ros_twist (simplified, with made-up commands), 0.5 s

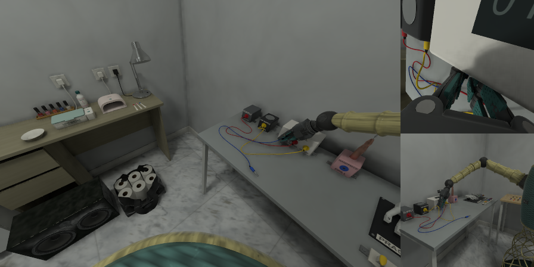R 863 -237 49, 30 47 -83, -45 -70 -55, 12. Base. Camera 130 27 605, 72 24 -65, 32 -95 0

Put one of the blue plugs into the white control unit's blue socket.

twist: {linear: {x: 0.000, y: 0.001, z: 0.000}, angular: {x: 0.00, y: 0.00, z: 0.00}}
gripper: {position: 0.000}
cmd_vel: {linear: {x: 0.000, y: 0.000}, angular: {z: 0.000}}
